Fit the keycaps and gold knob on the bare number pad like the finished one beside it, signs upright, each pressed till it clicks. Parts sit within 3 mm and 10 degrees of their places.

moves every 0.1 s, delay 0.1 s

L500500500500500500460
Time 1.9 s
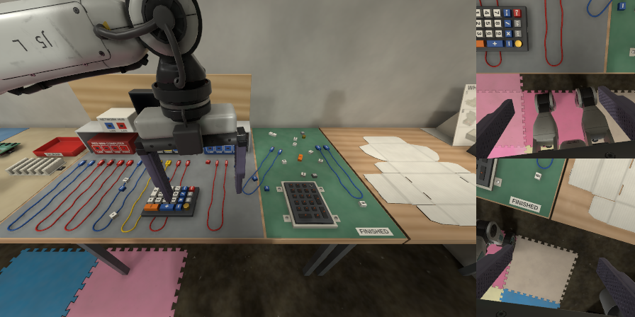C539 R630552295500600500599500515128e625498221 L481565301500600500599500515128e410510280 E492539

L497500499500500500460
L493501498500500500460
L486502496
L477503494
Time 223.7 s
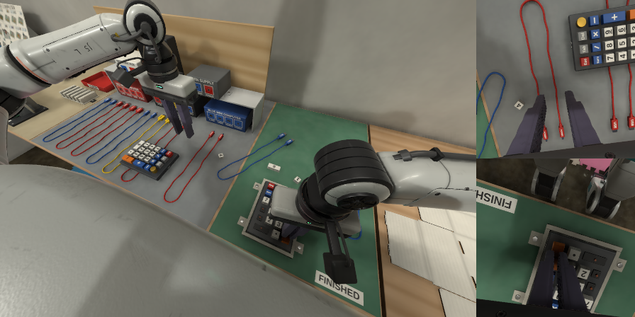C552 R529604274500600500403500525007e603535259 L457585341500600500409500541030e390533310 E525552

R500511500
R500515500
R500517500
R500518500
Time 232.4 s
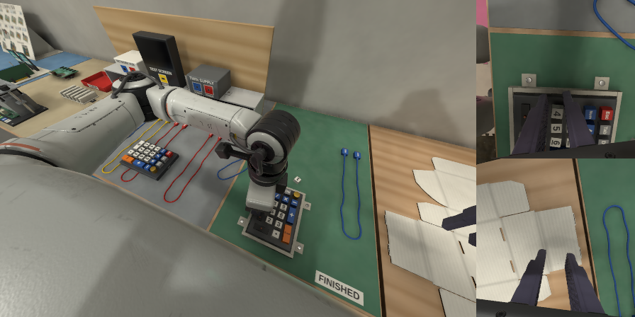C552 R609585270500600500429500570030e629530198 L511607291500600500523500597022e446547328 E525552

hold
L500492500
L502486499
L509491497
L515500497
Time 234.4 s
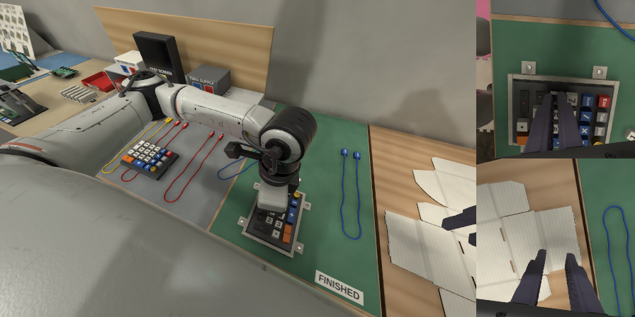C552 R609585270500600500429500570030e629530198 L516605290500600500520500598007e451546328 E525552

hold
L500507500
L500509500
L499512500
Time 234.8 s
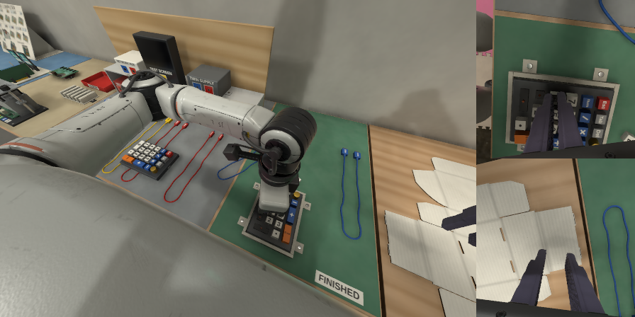C552 R609585270500600500429500570030e629530198 L516605290500600500515500599007e451546328 E525552

L500513500
L500514500
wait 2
L500504500
L500495501499499500521
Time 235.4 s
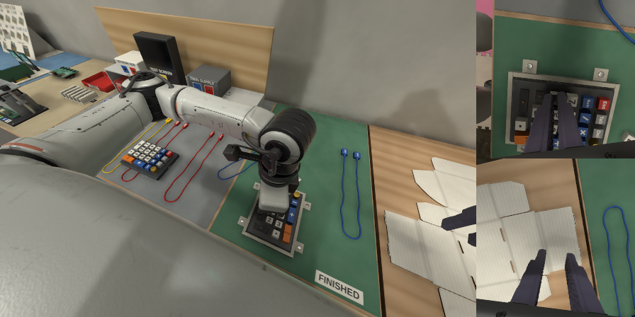C552 R609585270500600500429500570030e629530198 L516605290500600501515499599007e451546328 E525552

L501491501499495500500
L502490501500489500500
L507491504500478500500
L513491508500467500500
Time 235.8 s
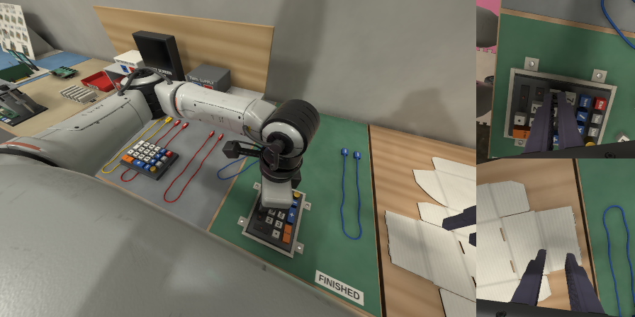C552 R609584270500600500429500570030e629530198 L516602290500600500507500600007e452545328 E525552

L519492513500456500500
L525494517500449500500
L532497521500445500500
L537500524501445500500
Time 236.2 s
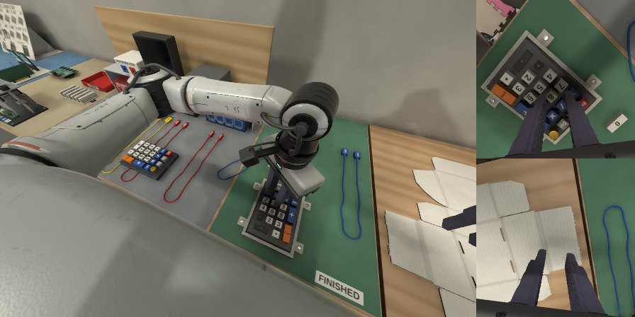C552 R609584270500600500429500570030e629530198 L524599295500600499447500585028e457543327 E525552

L538503525501445500500
L537506524501445499500
L533509521501445499500
L527512517501446499500
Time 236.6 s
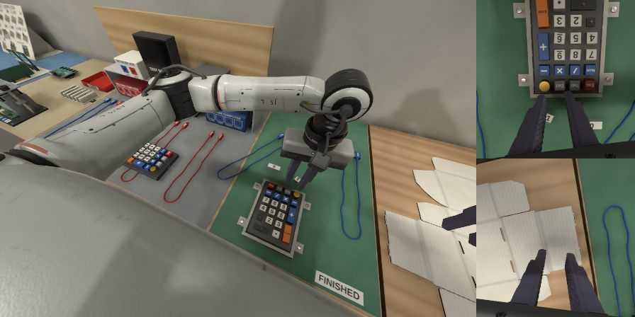C552 R609585270500600500429500570030e629530198 L538599305499600500404499528028e468543324 E525552

L519514513501452499500
L512514509500461499500
L507511505500473499500
L503508502501484500500
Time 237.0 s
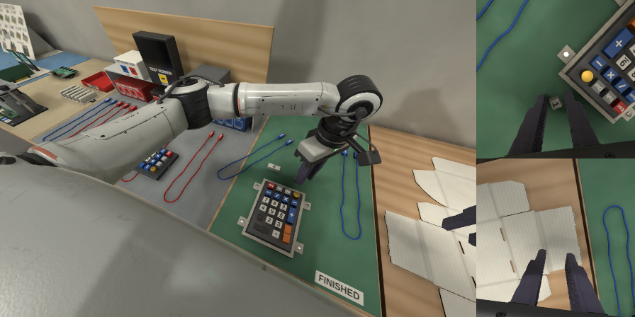C552 R609585270500600500429500570030e629530198 L548605312500600499414500449028e474546321 E525552

L501504500501492500500
hold
hold
L500509500500499500500
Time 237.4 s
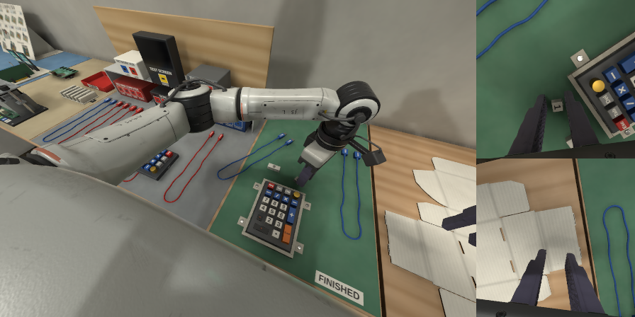C552 R609585270500600500429500570030e629530198 L549607312500600500423500436028e475547320 E525552

L500518500500498500500
L500516500
L500509500
hold
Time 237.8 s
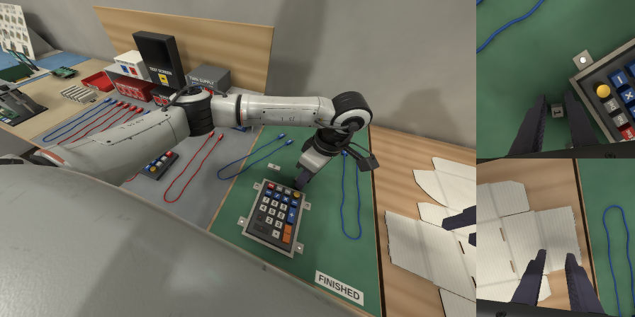C552 R609585270500600500429500570030e629530198 L549612312500600500424500435028e475550320 E525552

hold
L500500500500500500472
hold
hold
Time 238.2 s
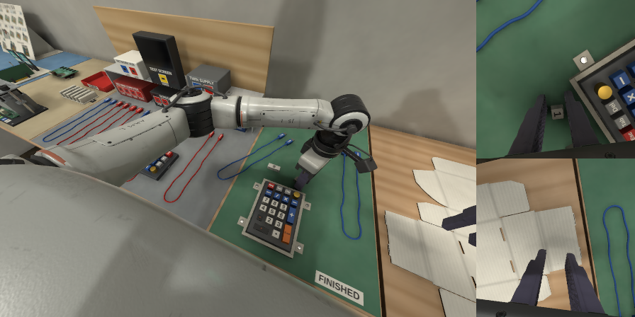C552 R609585270500600500429500570030e629530198 L549613312500600500424500435028e475550320 E525552

hold
hold
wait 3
L500495500
L500489500500501500500
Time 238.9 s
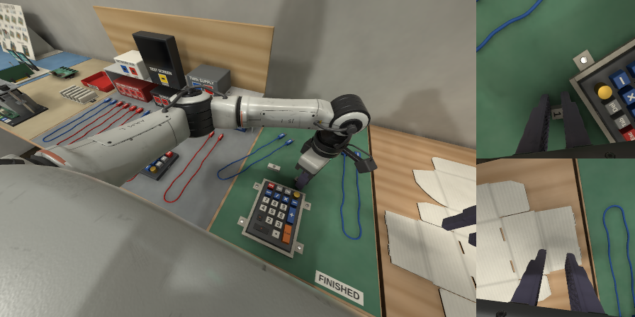C552 R609585270500600500429500570030e629530198 L549613312500600500424500435017e475550320 E525552

L499486499500506500500
L497485498500513500500
L491480494500525500500
L484476489499537500500
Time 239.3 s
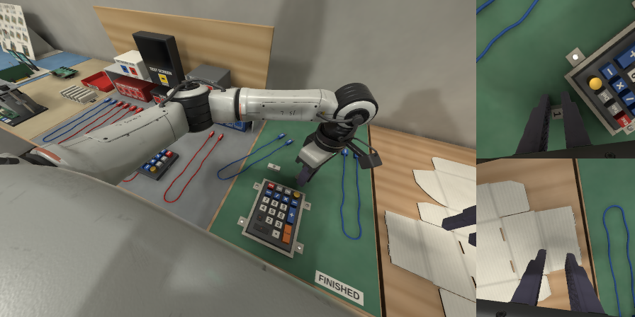C552 R609585270500600500429500570030e629530198 L549608312500600500418500442017e474548320 E525552

L474476483499547501500
L466479478500553501500
L459485473500555500500e472486511
L454491470499555501500e468483511
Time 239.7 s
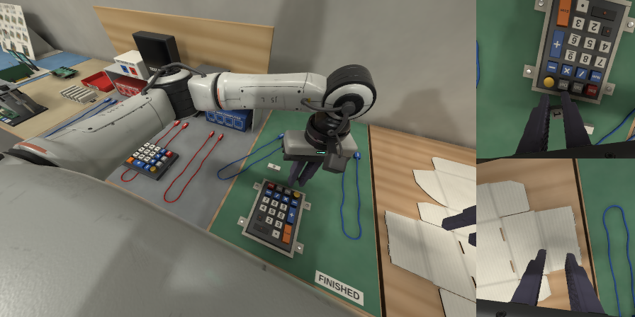C552 R609585270500600500429500570030e629530198 L536597303501600501401501516017e467542324 E525552

L454498470499555501500
L458503472499555501500
L464506476499556501500
L470509480500555501500
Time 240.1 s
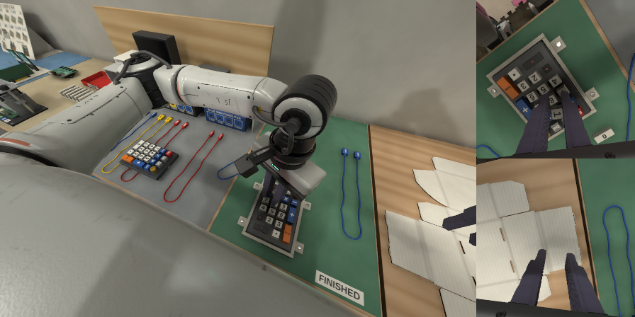C552 R609584270500600500429500570030e629530198 L519596292501600500437500578017e454538328 E525552

L478513485500550501500
L486514490500543501500
L492511495500531501500
L497508498499519500500
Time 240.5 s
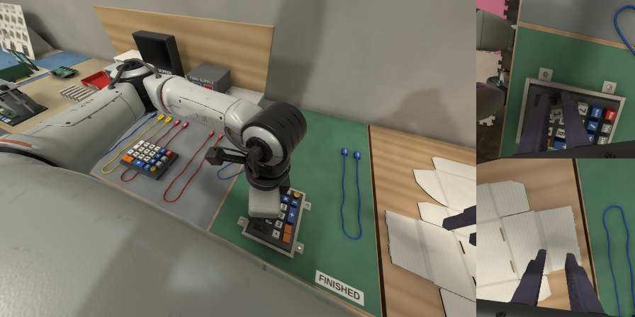C552 R609584270500600500429500570030e629530198 L509601285500600501513499599017e448541328 E525552

L499504499499509500500
hold
hold
L500503500500499500500
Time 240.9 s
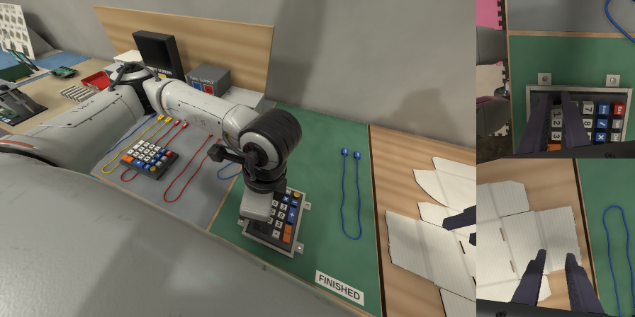C552 R609584270500600500429500570030e629530198 L508602285500600500525500597017e447543328 E525552

L500507500
L500509500500499500500
L500508500
L500506500
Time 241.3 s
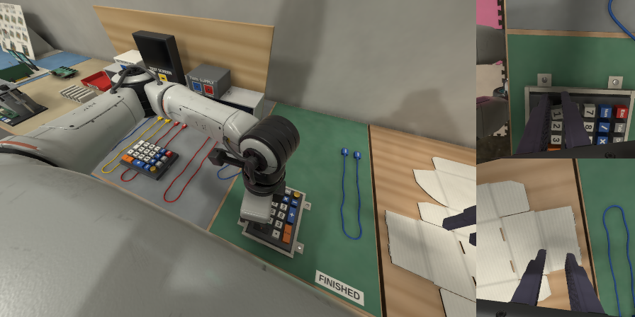C552 R609584270500600500429500570030e629530198 L508605285500600500524500597017e447544328 E525552

L500504500501500500510
L500502500500500500505
L499501500500500500500
hold
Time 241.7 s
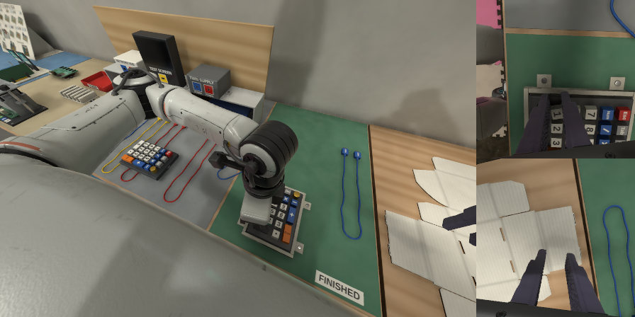C552 R609584270500600500429500570030e629530198 L508607285500600500524500597017e447545328 E525552

L500500500
hold
hold
hold
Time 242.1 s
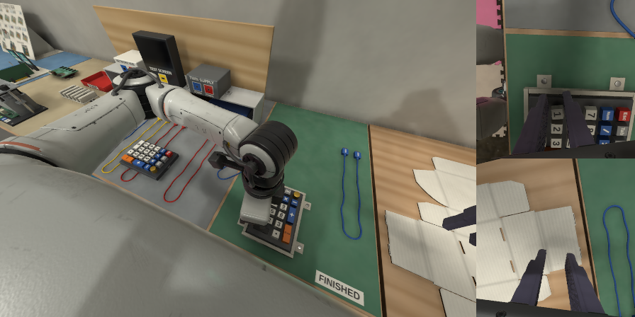C552 R609584270500600500429500570030e629530198 L508607285500600500523500597022e447545328 E525552

L500491500
L501484499
L509490498
L515500496
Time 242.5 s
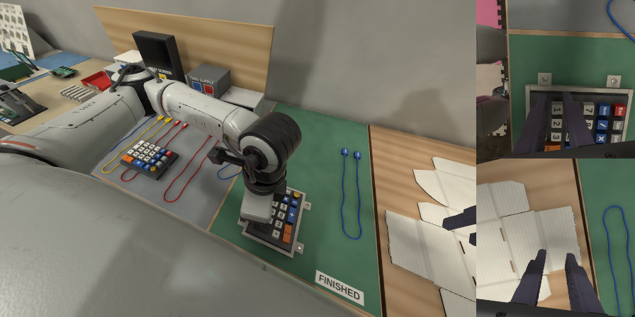C552 R609584270500600500429500570030e629530198 L509603285500600500523500597022e448543328 E525552

L511503497
L504502499
hold
L500500500500500500486
